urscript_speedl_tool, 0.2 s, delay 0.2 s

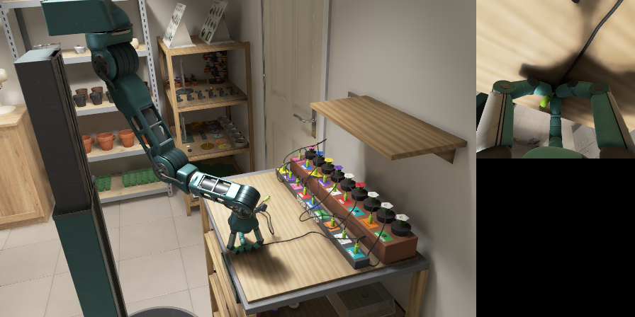R -21 798 997, 1 100 -1, 21 -1 -98, 10, tips 0 -16 136, 8 5 136, -13 8 136. Base. Camera 808, -2 43 90, 100 5 0

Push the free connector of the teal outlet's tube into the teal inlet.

speedl(in_tool([0.000, 0.000, 0.000, 0.00, 0.00, 0.00]), a=5)
rq_move(243)
set_thumb([0.000, 0.000, 0.000])
set_index([-0.008, -0.004, 0.000])
set_middle([0.000, 0.000, 0.000])
set_base([0.000, 0.000, 0.00])
